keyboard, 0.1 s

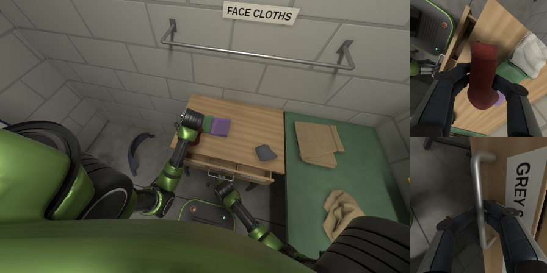R 95 941 235, 8 70 71, 18 -71 68, 0, tips 0 -3 143, 12 4 146, -12 2 145. L -66 682 417, -1 100 3, -21 -3 98, 10, tips 0 17 145, 12 -11 147, -12 -10 148. Base. Head 14 60. Camera 1637, 0 87 50, 100 0 0

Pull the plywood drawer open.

R> a2 s9 L> x10
